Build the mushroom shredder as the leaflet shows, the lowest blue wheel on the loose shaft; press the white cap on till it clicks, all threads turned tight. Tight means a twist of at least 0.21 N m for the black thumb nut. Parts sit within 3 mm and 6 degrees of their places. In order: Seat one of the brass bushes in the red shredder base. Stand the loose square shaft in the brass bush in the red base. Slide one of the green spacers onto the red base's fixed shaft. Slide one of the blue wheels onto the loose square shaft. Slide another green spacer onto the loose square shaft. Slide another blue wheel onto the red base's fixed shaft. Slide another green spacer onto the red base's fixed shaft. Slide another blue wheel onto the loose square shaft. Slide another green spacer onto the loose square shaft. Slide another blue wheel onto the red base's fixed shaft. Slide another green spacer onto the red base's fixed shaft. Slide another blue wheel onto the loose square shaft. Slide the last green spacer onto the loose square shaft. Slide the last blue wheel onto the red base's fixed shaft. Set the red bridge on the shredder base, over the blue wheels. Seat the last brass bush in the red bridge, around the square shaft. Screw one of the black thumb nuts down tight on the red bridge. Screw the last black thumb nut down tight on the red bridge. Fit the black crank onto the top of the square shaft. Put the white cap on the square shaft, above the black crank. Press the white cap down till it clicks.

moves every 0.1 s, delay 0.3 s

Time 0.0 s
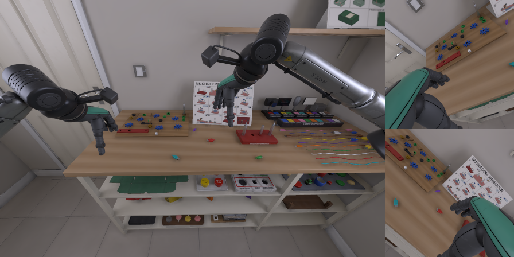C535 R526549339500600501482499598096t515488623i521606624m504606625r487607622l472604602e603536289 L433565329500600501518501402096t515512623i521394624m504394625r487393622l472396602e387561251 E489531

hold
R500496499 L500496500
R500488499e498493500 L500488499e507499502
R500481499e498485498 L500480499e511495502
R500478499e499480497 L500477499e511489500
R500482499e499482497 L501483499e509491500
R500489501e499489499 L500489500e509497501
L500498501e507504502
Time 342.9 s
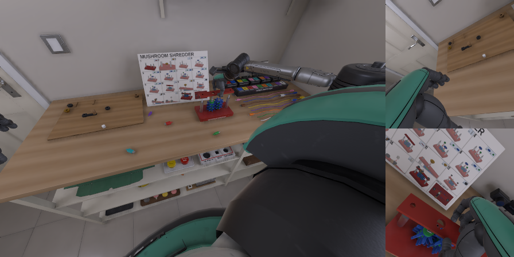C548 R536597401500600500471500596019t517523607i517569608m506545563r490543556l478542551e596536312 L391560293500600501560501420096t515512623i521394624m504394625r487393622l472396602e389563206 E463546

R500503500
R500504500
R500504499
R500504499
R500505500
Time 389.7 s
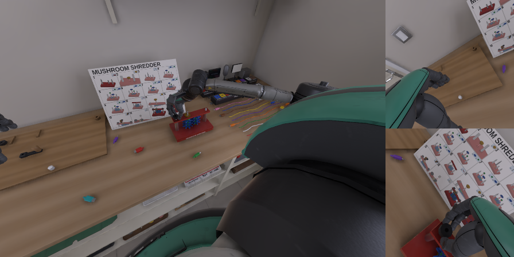C548 R484600358500600500425500566018t514529624i525564626m506561625r490543556l478542551e584550319 L391560293500600501560501420096t515512623i521394624m504394625r487393622l472396602e390563206 E463546

hold
R500500500
hold
hold
R500500500500508500500t502514496i498490497m500495498
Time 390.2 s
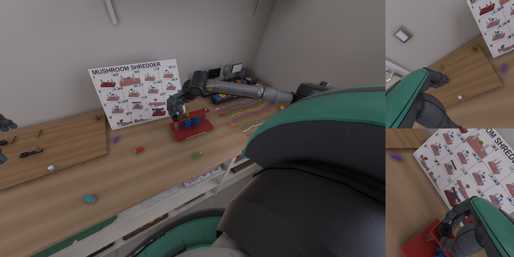C548 R484601358500600501425499566018t514529624i525565626m506561624r490543556l478542551e584550319 L391560293500600501560501420096t515512623i521394624m504394625r487393622l472396602e390563206 E463546

R500500500499518499500t502513496i498491497
R500501499499532499500t502511497i498492498m500496499
R500501498500544499500i498493498m500497499
R500501498500549499500t503511497
R500501498500551499500t503512497m500496498
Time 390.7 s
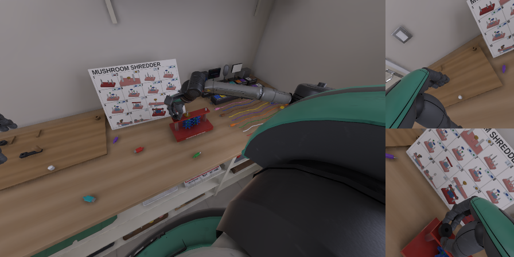C548 R484601358500600500434500575018t514529624i525565626m506561624r490543556l478542551e583552320 L391560293500600501560501420096t515512623i521394624m504394625r487393622l472396602e389563206 E463546

R499501497500551498500i499492498e453511513
R499501497499550498500e454496516
R498500498500544498500t502511497e460484516
R498500498500539499500e466467518
R498499498500538499500e468454517
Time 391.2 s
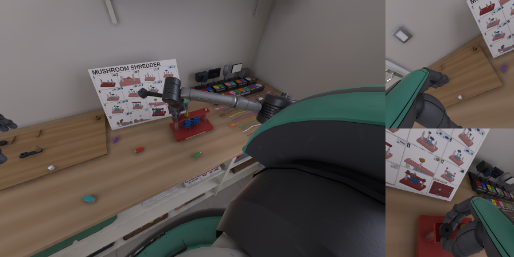C548 R484601358499600500516500599019t514529624i524565626m506561624r490543556l478542551e565562325 L391560293500600501560501420096t515512623i521394624m504394625r487393622l472396602e389563206 E463546

R498498499499543499500
R498498500499542500500
R499497500500526500500t504510498i498492498
hold
hold
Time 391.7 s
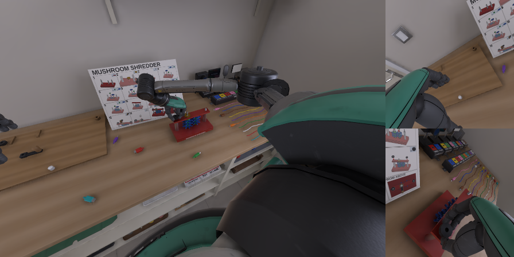C548 R484601358500600500582500557019t513530624i525565626m506562624r490543556l478542551e545545333 L391560293500600501560501420096t515512623i521394624m504394625r487393622l472396602e389563206 E463546

R500499500499508501500
R499499499498518501500
R499499499499531500500
R499499500499543500500
R498499500499549500500e482487498
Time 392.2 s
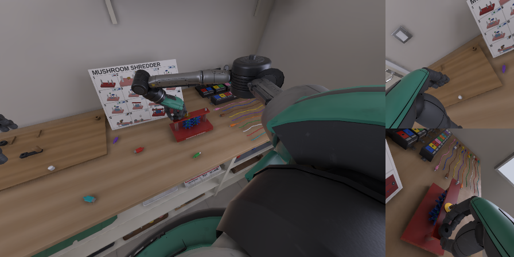C548 R484601358500600500594500533019t514529624i524565626m506562624r490543556l478542551e540540333 L391560293500600501560501420096t515512623i521394624m504394625r487393622l472396602e389563206 E463546

R499499500500550500500e485482498
R499498500500550501500e492483499
R499498501500550501500
R499499501499550501500e509502502
R500499501499551501500
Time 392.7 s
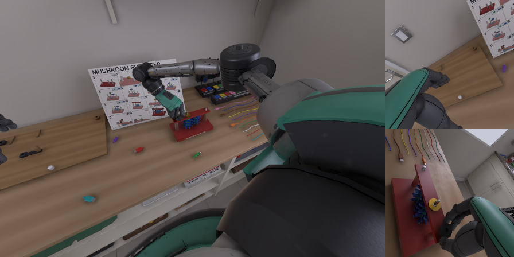C548 R484601357500600500590500457019t515529624i524565626m506561624r490543556l478542551e531533333 L391560293500600501560500420096t515512623i521394624m504394625r487393622l472396602e390563206 E463546

R501498501500551500500
R501498501499547500500
R501499500499529501500
R501498499500510501500t501511497
hold
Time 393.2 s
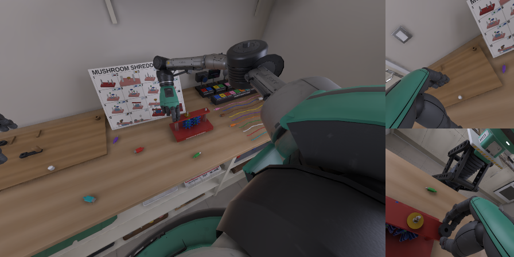C548 R483602358500600501517501401019t515529624i524565626m506561624r490543556l478542551e538532334 L391560293500600501560500420096t515512623i521394624m504394625r487393622l472396602e390563206 E463546

hold
R500499499500500500500
hold
hold
hold
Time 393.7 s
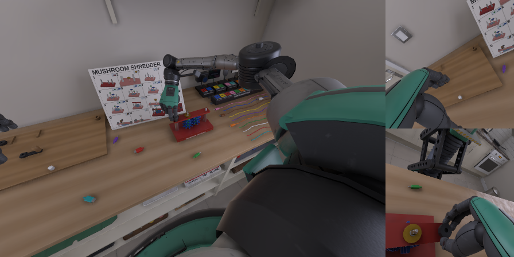C548 R483602358499600501491501400019t514529624i524565626m506561624r490543556l478542551e544533334 L391560293500600501560500420096t515512623i521394624m504394625r487393622l472396602e390563206 E463546

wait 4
Ri499494498m500497499
R500499500500497500500t501505499i499497499m500498500
R500498499500494499500t500499500i500501500m500501500
R500498499500492499500
R500499499500488500500t500499500i500501500m500502500
R501500499500472500500t500498500i500502500m500502500
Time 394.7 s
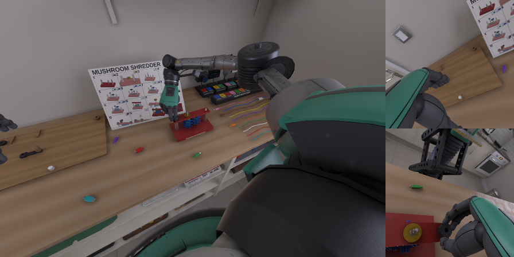C548 R483602358499600500494500400020t514528624i524565626m506561625r490543556l478542551e543533334 L391560293500600501560500420096t515512623i521394624m504394625r487393622l472396602e390563206 E463546

R501500499500457500500t500497500i500503500m500504500
R500499498501449500500t500494500i500506500m500508500r500498503l500499503
R500499498501448500500t501496500r500498506
R500499498501448499500t501498500r500499504l501498506e488486497
R501499499501447499500i499500500m500502501r500500503e493477497
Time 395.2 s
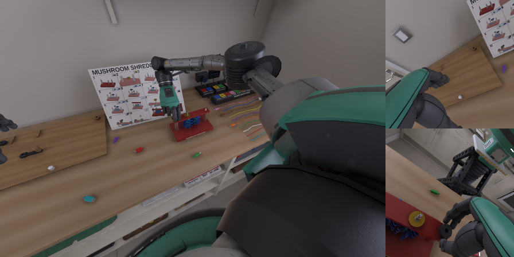C548 R483601358499600500543500410027t514524625i524568626m506565624r490543556l478541551e535533333 L391560293500600501560501420096t515512623i521394624m504394625r487393622l472396602e389563206 E463546

R502499500501447499500r500500502l500500503
R502499500501448499500i500499499l500500502
R502499500500449499500r500500502
R502499500500449499500r500500502
R501499501500448500500r500500502l501500501
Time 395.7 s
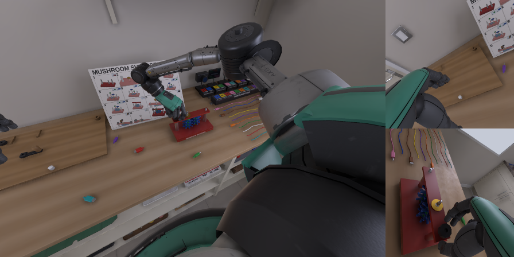C548 R484601358500600500599500487035t515521625i524572626m506572626r490541562l478540558e530525332 L391560293500600501560500420096t515512623i521394624m504394625r487393622l472396602e390563206 E463546

R501499501500448500500r500500502
R502499501501448500500
R501500501501448500500e544501498
R501500502500449500500e550512496
R501500502500449500500
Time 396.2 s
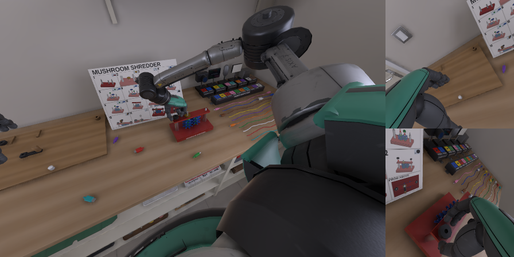C548 R484601358500600499566500575035t515521625i524571625m506572626r490541565l479539559e542518333 L391560293500600501560500420096t515512623i521394624m504394625r487393622l472396602e390563206 E463546

R501500502500448500500e552517488
R501499502500451500500
R502499503501470500500
hold
hold
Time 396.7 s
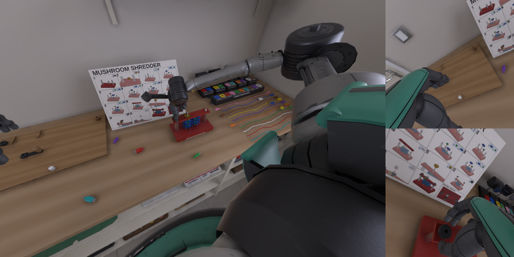C548 R484601358501600499474501597035t515521625i524571625m506572626r490541565l479539559e568524329 L391561293500600501560501420096t515512623i521394624m504394625r487393622l472396602e390564206 E463546

R499500500499500501500
R500500500
hold
hold
hold
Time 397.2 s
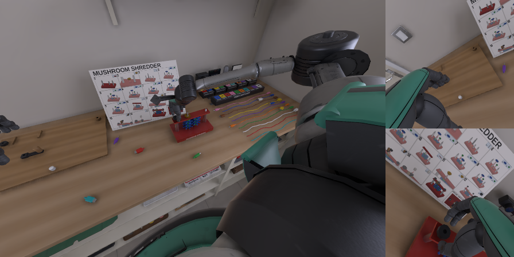C548 R484601358500600500457500590035t515521625i524571625m506572626r490541565l479539559e576526326 L391561293500600501560500420096t515512623i521394624m504394625r487393622l472396602e390563206 E463546

R500501499500503499500t500507500i500495501m500494500
R501503498500509499500t500512500i500490501m500489500
R500502498500527500500t500505499i499498500m500498499
R500500498500544500500t501508498i499496498m500496498r500500498l500500498
R499500498500552500500t502512497i499494498m500496498r500500497
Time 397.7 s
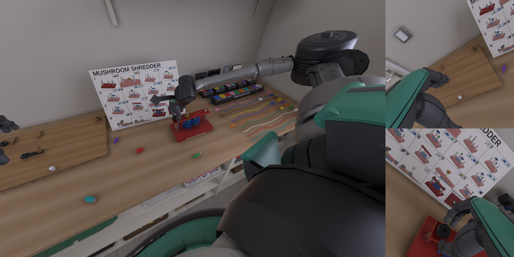C548 R484602358500600500461500592029t515525625i524569626m506569626r490541565l479539559e575526327 L391561293500600501560501420096t515512623i521394624m504394625r487393622l472396602e390563206 E463546

R498499498500553500500l501500497e450498512
R498499498500554500500t504510498r500500497
R498499498500554499500i499493498r500500497l501501498
R498499499500554499500l500500498
R499500499500554500500t505511497i498492498m500497499r500501497l500500498e463503500
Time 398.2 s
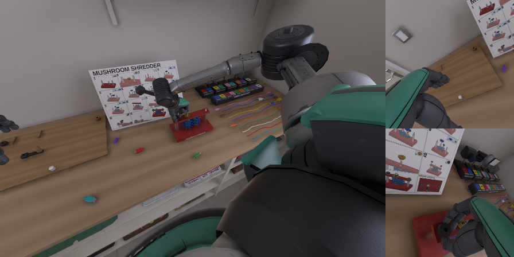C548 R485602357500600499542501591018t512530624i524566626m506562624r490541563l479539557e557525333 L391561293500600501560501420096t515512623i521394624m504394625r487393622l472396602e390563206 E463546

R499500499500554500500l500500498e466493497
R498499500499554500500
R499499501499554500500t505512497m500499500r500501498l500501498e479503497
R500501501499553500500e485503497
R500500501500553500500
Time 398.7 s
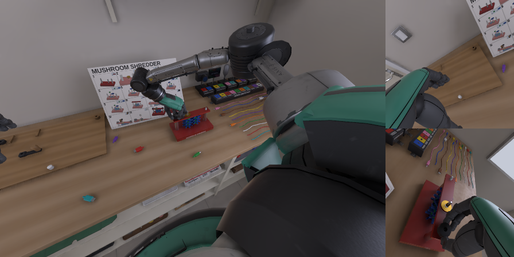C548 R484601357500600500599500513018t514530624i524566626m506560623r490541559l479540554e536525333 L391560293500600501560500420096t515512623i521394624m504394625r487393622l472396602e390563207 E463546

R500500501500554501500r500501498l500501499
R501500501499554501500
R502500501499554501500
R502501501499554500500
R502501501499551500500
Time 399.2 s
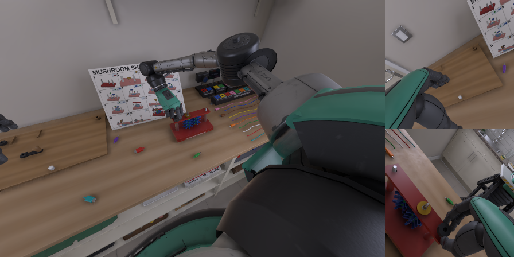C548 R483602357500600501564501424018t514530624i524566626m506560624r490542556l478541551e530529333 L391561293500600501560500420096t515512623i521394624m504394625r487393622l472396602e390563206 E463546

R502500500499532501500
R503500499499512501500
Rt507513497i499494499
hold
Rt506510498i500496499
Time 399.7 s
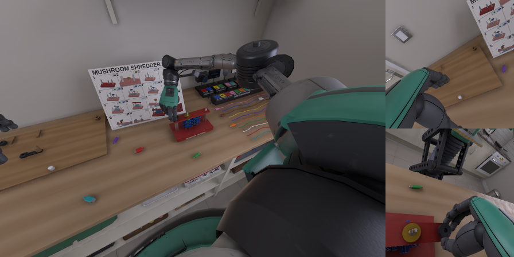C548 R483602358500600500492500400018t512529624i523565625m506560624r490543556l478542551e543532334 L391560293500600501560500420096t515512623i521394624m504394625r487393622l472396602e390563206 E463546

R503501498501497500500t502503499i500499499
R503501498501494500500t499500500i500501500m500501500
R503501499500492500500t500499500i500502500m500502500
R502500499500488500500t501499500i500503500m500503500e490497500
R502500499501473500500t501499500i500503500m500503500
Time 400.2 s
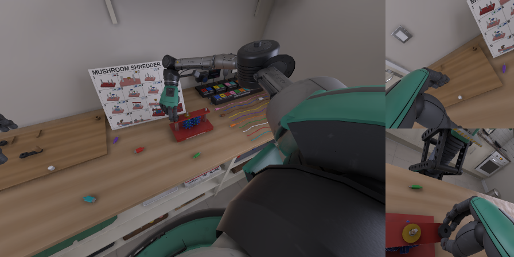C548 R483602358500600500494500400020t512527624i524565625m506560624r490543556l478542551e543532334 L391560293500600501560500420096t515512623i521394624m504394625r487393622l472396602e390563206 E463546

R501500498501456500500t502496500i500505500m500507501r500499501l500499501
R500500498500449499500t503496499m500508501r500499502l500500503
R500499498500448499500t503497499r500500505l500499503
R501499498501447500500t502499500r500499504l501497504
R501499499501447500500m500502501r500498507l501498505e496484498
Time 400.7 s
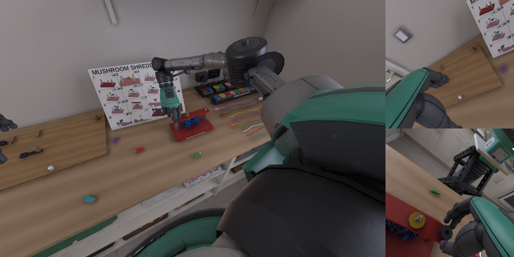C548 R484602357499600500544501410030t512523625i524570625m506566624r490542556l478541552e535531333 L391560293500600501560501420096t515512623i521394624m504394625r487393622l472396602e389563206 E463546

R502499500501448499500r500499505
R502498500501448499500t500501500r500500504l500501503
R502499500501448500500r500500502
R501499500500448500500
R501499500500449499500
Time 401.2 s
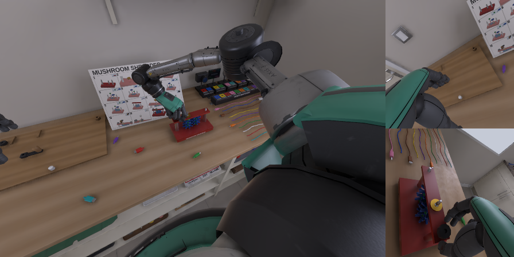C548 R484602357499600500599501487035t515521624i524571625m506572626r490540565l478539558e531525333 L391560293500600501560501420096t515512623i521394624m504394625r487393622l472396602e390563206 E463546

R502500501501449499500e528487499
R502500502501448500500e538494499
R501500501500448500500e545504498
R501499502500449500500e552511495
R502501502500449499500 Le500500500
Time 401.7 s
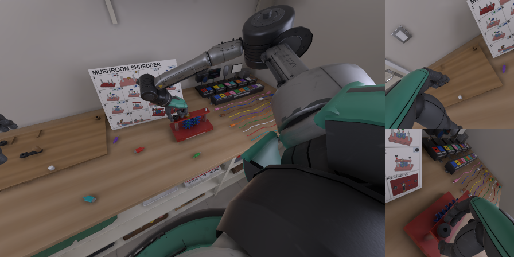C548 R485602357500600500566500575035t515522624i524571625m506572626r490540566l478540559e543518333 L391560293500600501560500420096t515512623i521394624m504394625r487393622l472396602e390563206 E463546

R501500502500448500500e554517487
R500498502500451501500
R502502502500470500500
R500498502501490501500
hold
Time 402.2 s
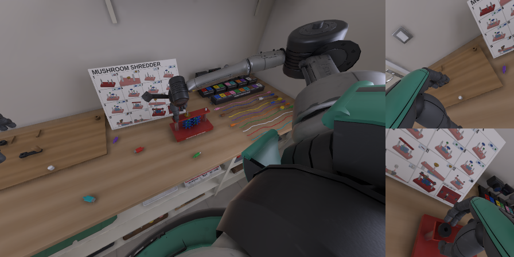C548 R485601357501600499474501597035t515522624i524571625m506572626r490540566l478540559e569522329 L391560293500600501560501420096t515512623i521394624m504394625r487393622l472396602e390562206 E463546

hold
R500500501499503500500t500503500i500497500m500497500
R499500502499509500500t500508500i500491500m500491500
R499500501499527500500t500503500i500497500m500497500
R499500499500544500500t500505499i500498499m500497499r500500499l501500499
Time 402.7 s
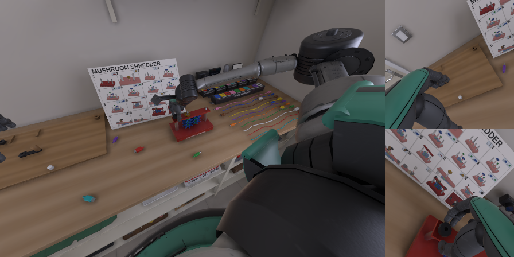C548 R485601357500600500458500591035t515522624i524571625m506572626r490540566l478540559e576525326 L391559293500600501560501420096t515512623i521394624m504394625r487393622l472396602e390563207 E463546

R499500497500552500500t501508498i499497499m500498498r500500497l501500497
R499500497500554500500t501510498i499496499m500496498
R499499498500554500500r500500497l501500497
R499499498500554500500t503509498i499494499m500497500r500500497e454505505
R499500499500554499500i499493499r500500497l500500498
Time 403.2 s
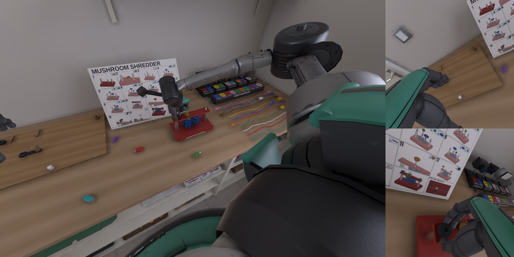C548 R485601357499600499523501597022t514529624i524566625m506565624r490540564l479540557e562523331 L391559293500600501560501420096t515512623i521394624m504394625r487393622l472396602e390563207 E463546

R499500499499553499500t504509498m500497500r500500497l500500498e461503500
R499500499499553500500t504510498i499493498r500500497l500500498e466498498
R498499500500554500500l500501498e472500497
R498499500500554500500r500501498l500501498e478504497
R499500500499553501500e485504498
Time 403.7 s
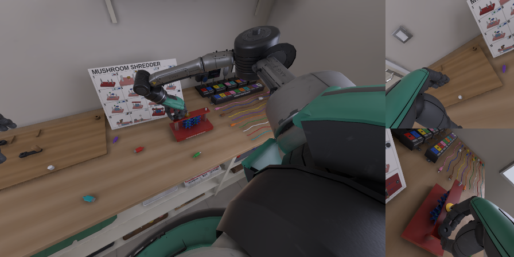C548 R484601357499600500594501533019t514529624i523566626m506561624r491540560l479540554e540525334 L391560293500600501560501420096t515512623i521394624m504394625r487393622l472396602e390562206 E463546

R499500501499553501500
R500501501499553500500r499501499l500501499
R500500501499553500500
R500501502500553501500
R501501502500554501500r500502499e529503504
